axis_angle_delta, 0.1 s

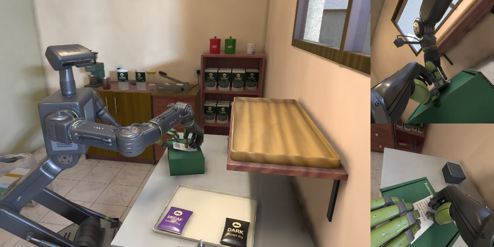R 560 -72 100, -20 8 -98, 81 58 -11, 12, tips 15 33 125, 21 60 125, 4 59 125, -12 59 121, -28 63 109. L 493 -72 114, 85 -2 -53, -52 8 -85, 21, tips 16 -27 124, 21 -63 125, 4 -63 125, -13 -63 121, -28 -63 109. Base. Camera 416 -1259 636, 10 94 -34, 99 -11 0

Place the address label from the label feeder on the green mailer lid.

right position: -0.1 -0.1 -0.8; rotation: -0.09 1.00 0.01 0.8; gripper: 1.5; thumb: 0.0 0.0 0.0; index: -0.1 0.0 -0.1; middle: 0.0 0.7 0.4; ring: -0.1 0.7 0.3
left position: -0.1 0.0 0.1; rotation: -0.18 0.94 -0.30 0.1; gripper: 2.4; thumb: -0.1 0.2 0.0; index: 0.0 0.0 0.0; middle: 0.0 0.0 0.0; ring: 0.0 -0.1 0.0; little: 0.0 -0.3 0.0
base: 0.0 0.0 0.0
